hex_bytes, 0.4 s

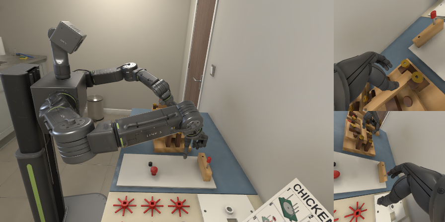R 125 396 558, 0 100 0, 58 0 82, 66, tips 13 0 104, 20 78 105, 5 78 105, -8 33 56, -17 32 50. L 88 454 891, -1 100 0, -100 -1 -8, 42, tips 13 -12 105, 20 -66 105, 5 -66 106, -8 -34 55, -18 -33 50. Base. Camera 1469, 4 41 91, 100 -10 0

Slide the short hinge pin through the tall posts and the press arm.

7DE7E08117F88088002D98008008008008008008008008008008008008008008008277F88057FB7F78017CA8008008008008008008008008008008008008008008007AE383657
